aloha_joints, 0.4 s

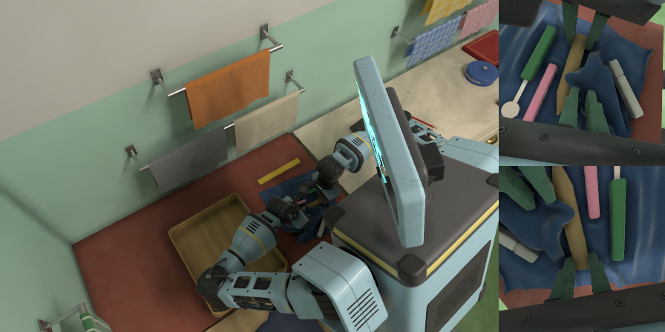R joints 84 28 -89 119 62 -91 9, 346 -76 16, -1 0 -100, 99 -15 -1, 21. L joints 72 39 -81 121 -113 57 -19, 335 22 25, -6 -58 -81, -100 9 1, 12. Torso joints 444. Base. Camera -16 511 1220, 45 -32 -83, -61 -79 -3
[1.260, 0.688, -1.416, 2.117, -1.978, 0.987, -0.331, 0.11, 1.460, 0.492, -1.553, 2.075, 1.087, -1.592, 0.152, 0.19, 0.444, 0.000, 0.000, 0.000]

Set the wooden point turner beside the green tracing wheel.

[1.258, 0.683, -1.418, 2.110, -1.976, 0.985, -0.335, 0.11, 1.457, 0.517, -1.551, 2.092, 1.087, -1.584, 0.143, 0.10, 0.444, 0.000, 0.000, -0.001]
